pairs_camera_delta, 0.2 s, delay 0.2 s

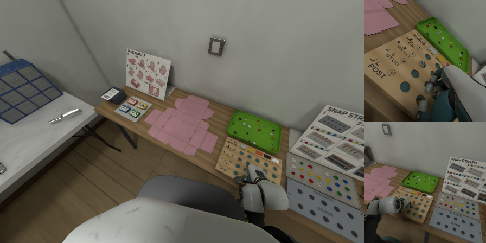R 323 281 621, 0 60 80, 36 -75 56, 9, tips 18 29 107, 18 63 108, 7 44 67, -10 41 60, -21 41 54. Base. Camera 1498, 0 -60 -80

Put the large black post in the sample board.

position x=-14 y=-48 z=+27 rotation rx=+0.1 ry=-8.9 rz=-12.1 grip=+1 thumb thumb_x=+0 thumb_y=+0 thumb_z=+0 index index_x=-1 index_y=+2 index_z=+0 middle middle_x=+0 middle_y=-1 middle_z=+6 ring ring_x=+0 ring_y=-1 ring_z=+5 little little_x=+0 little_y=+0 little_z=+3 | base forward=+0 left=+0 turn_left=+0.0
